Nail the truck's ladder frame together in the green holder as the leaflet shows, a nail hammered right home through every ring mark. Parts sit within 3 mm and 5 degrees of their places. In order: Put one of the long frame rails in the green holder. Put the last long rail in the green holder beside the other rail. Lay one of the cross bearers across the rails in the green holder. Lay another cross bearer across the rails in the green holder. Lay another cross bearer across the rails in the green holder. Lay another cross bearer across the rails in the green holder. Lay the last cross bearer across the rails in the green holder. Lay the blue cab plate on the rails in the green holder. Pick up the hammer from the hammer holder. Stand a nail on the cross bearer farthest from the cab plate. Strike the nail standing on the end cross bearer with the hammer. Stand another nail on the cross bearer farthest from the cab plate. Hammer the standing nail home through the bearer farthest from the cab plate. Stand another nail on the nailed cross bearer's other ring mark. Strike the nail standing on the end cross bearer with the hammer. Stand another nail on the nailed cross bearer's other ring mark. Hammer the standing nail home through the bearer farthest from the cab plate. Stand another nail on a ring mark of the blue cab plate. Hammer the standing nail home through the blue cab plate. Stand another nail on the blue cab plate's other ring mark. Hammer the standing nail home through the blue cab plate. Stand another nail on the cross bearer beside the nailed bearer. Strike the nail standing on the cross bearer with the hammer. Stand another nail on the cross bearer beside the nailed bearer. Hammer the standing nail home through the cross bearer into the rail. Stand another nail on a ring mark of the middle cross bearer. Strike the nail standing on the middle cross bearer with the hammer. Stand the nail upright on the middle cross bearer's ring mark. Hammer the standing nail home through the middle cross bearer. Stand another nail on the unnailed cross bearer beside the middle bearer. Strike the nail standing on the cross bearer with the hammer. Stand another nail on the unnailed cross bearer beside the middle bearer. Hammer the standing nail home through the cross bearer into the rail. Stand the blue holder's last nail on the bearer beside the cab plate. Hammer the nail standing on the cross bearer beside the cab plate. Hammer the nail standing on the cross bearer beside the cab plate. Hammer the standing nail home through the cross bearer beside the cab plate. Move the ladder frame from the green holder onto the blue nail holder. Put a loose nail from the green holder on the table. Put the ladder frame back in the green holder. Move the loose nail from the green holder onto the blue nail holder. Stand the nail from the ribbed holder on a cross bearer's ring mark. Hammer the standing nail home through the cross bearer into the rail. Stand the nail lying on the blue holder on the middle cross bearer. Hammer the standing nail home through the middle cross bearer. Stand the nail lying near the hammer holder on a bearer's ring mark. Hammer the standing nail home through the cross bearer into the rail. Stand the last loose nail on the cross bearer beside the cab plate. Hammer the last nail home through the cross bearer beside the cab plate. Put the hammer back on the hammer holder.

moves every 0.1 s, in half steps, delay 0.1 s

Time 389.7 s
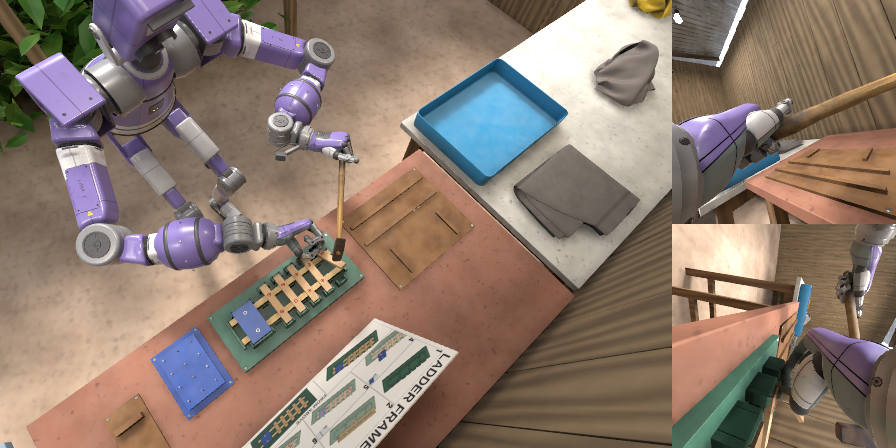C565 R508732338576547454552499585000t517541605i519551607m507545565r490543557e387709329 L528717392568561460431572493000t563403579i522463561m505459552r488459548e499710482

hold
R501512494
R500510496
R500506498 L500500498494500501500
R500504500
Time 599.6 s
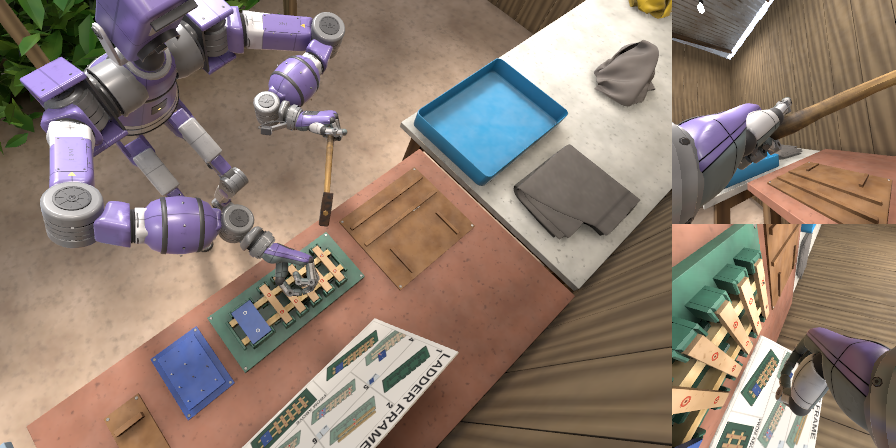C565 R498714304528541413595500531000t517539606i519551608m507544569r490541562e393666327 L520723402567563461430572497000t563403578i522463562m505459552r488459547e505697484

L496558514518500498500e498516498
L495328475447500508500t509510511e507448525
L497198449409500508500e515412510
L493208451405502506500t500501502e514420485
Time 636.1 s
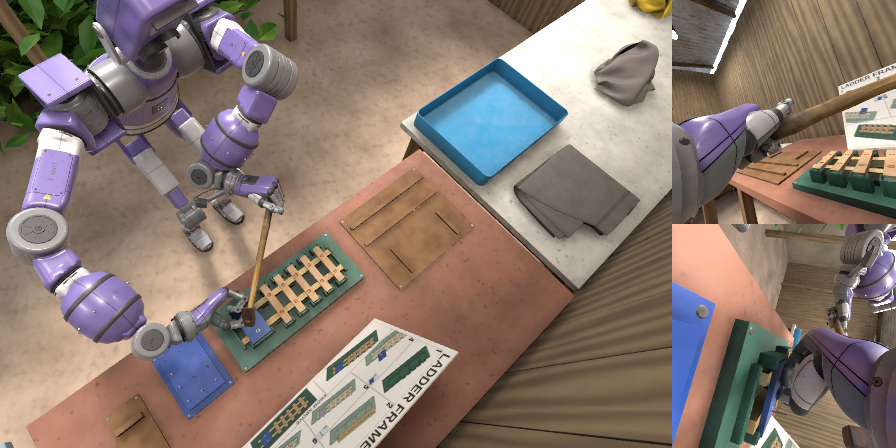C565 R467731298588546489512500599000t517539606i519550607m507544568r490541560e371680321 L484715355567561458431572495000t565404579i522463562m505459552r488459548e476656412

Rt501503499 L498282462417500507500e496404552
L497442492474500501500e498474514
L502686532561500497500e507588456
L507792543601500493500e513658437
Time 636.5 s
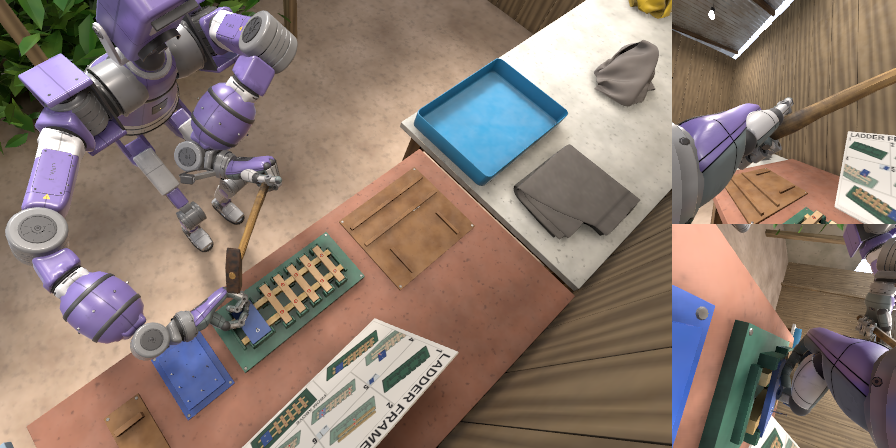C565 R467730298588546489512500599000t517539606i519550607m507544568r490541560e371681321 L484698352566552446430568479000t564403578i522463562m505459552r488459548e476653414

L503782545599502493500e511692455
L499666530557502496500e508626483
L496472502494500503500e500472504
L497310470445500506500e487350523
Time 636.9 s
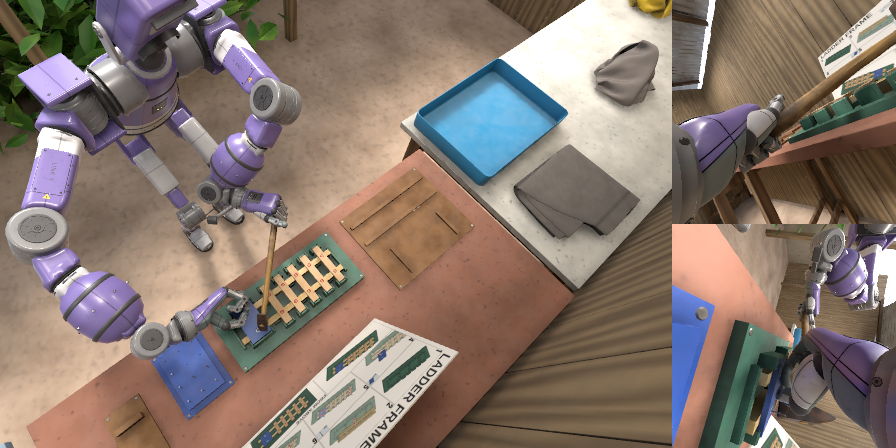C565 R467731298588546489512500599000t517540606i519550607m507544568r490541560e370680321 L485741360568568473432573511000t558396570i523461563m506461554r488463550e477673409

L495220451413500509500e484314551
L494202447399500507500t498500501e487342565
L497410488470500503500t500501501e496454522
L503666528559502494500
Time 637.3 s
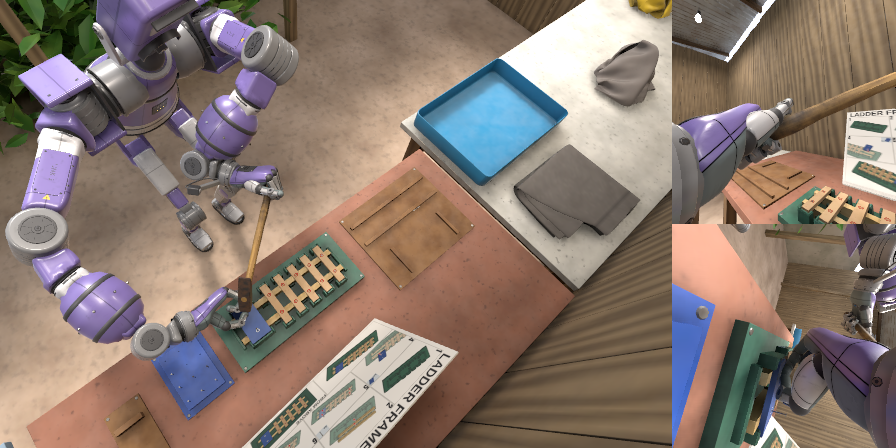C565 R467730298588546489512500599000t517540606i519550607m507544568r490541560e371680321 L484687350566545439429564470000t563402578i522463562m505459552r488459547e475646418

L507788543602502491500e511652439
L503778545600502491500e507684453
L499678532563500495500e506634481
L497498506504500502500e500490502
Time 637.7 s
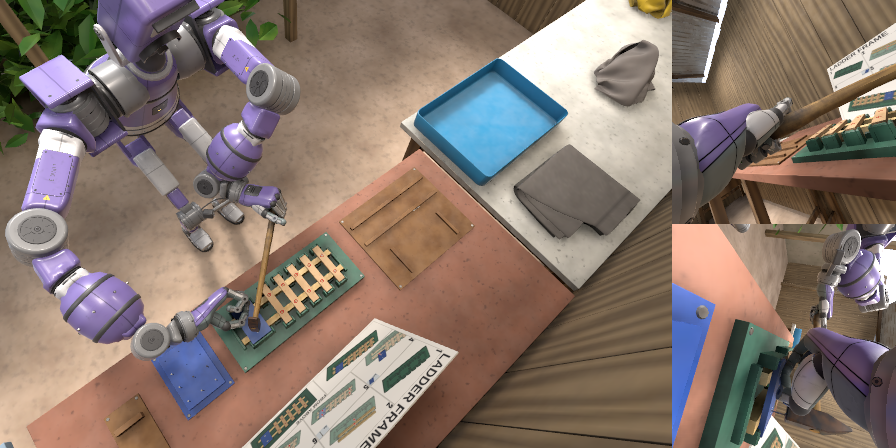C565 R467730298588546489512500599000t517540606i519551607m507544568r490541560e370680321 L485740359569568473433573512000t556394569i523461562m506461555r488463552e477678408

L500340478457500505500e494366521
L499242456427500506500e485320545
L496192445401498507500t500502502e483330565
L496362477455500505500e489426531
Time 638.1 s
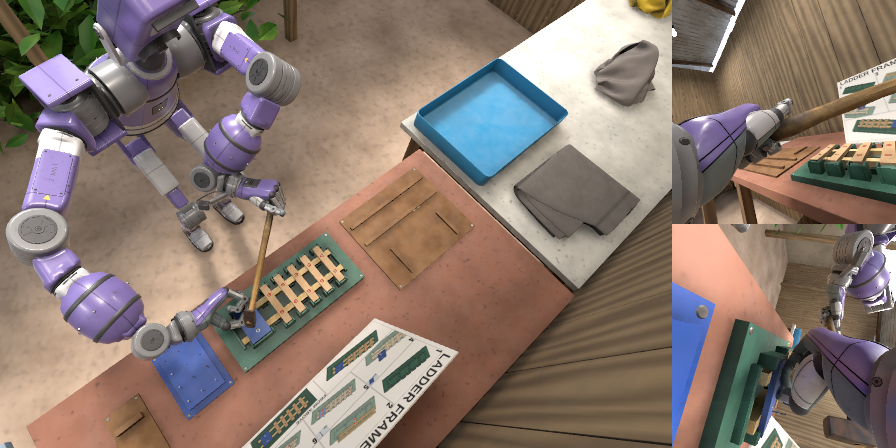C565 R467730298588546490512500599000t517540606i519551607m507544568r490541560e370680321 L484702352566553447430569481000t563403579i522463561m505459552r488459548e475647417

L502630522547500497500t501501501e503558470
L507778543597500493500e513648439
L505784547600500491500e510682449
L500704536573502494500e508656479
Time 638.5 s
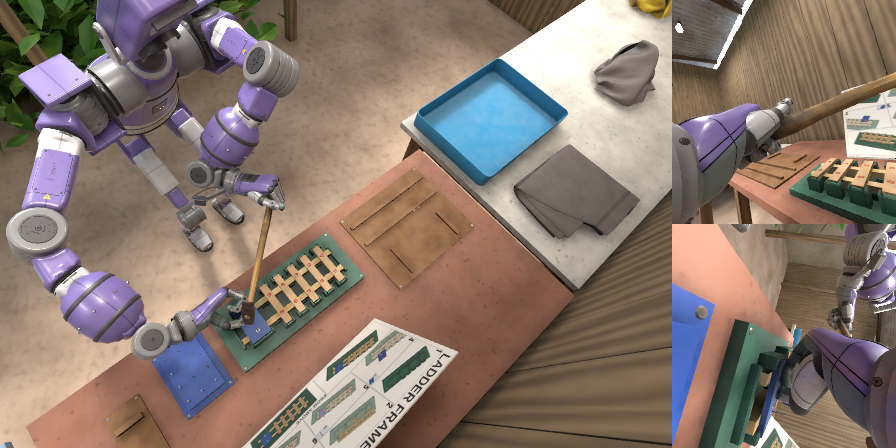C565 R467731298588546490512500599000t517540606i519551607m507544568r490541560e370680321 L485728357568566467431573504000t564403579i522463561m505459552r488459548e476670409

L495536510516502502500e502520498
L500366482465500506500e490384515
L501328472457498503500e484360520
L498400484478498502500e488424515
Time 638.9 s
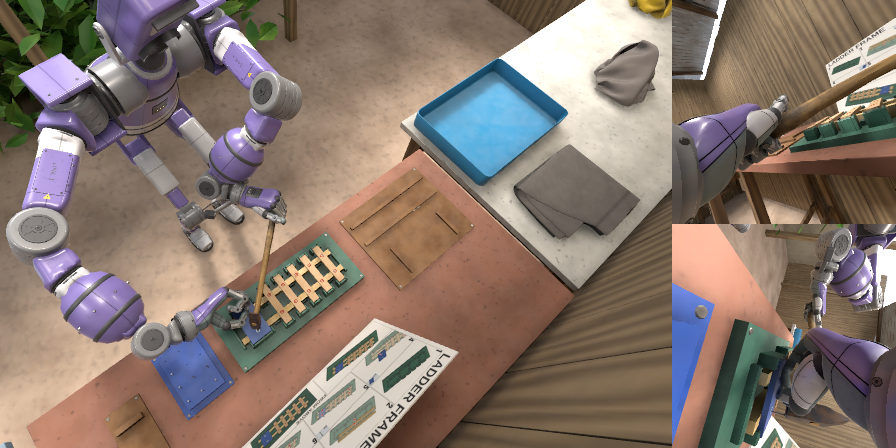C565 R467731298588546490512500599000t517540606i519551607m507544568r490541560e371680321 L484724356566563460431572498000t563402578i522463562m505459552r488459548e476661411

Le497480506
L502496498
hold
L500422486472500501500e500458518
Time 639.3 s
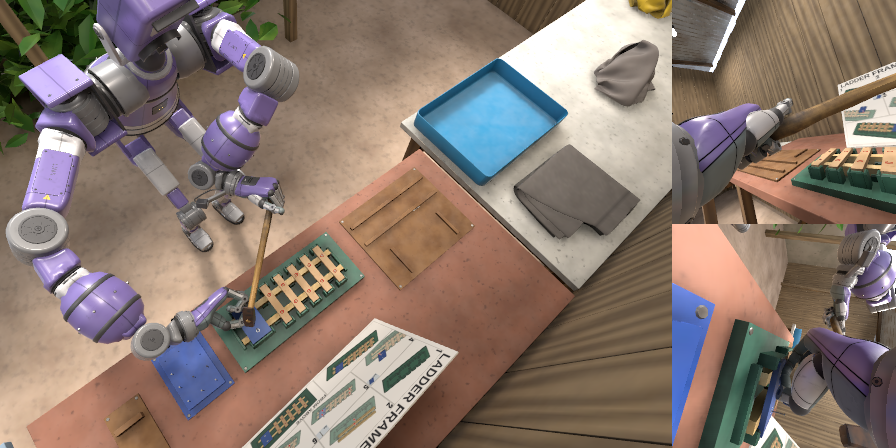C565 R467731298588546490512500599000t517540606i519551607m507544568r490541560e370680321 L484717355567562458430572495000t563403579i522463561m505459552r488459547e476658412

L498294460423500506500e495404546
L497344472441502504500e498428538
L500574514522502498500
L506762539589500494500e514636443
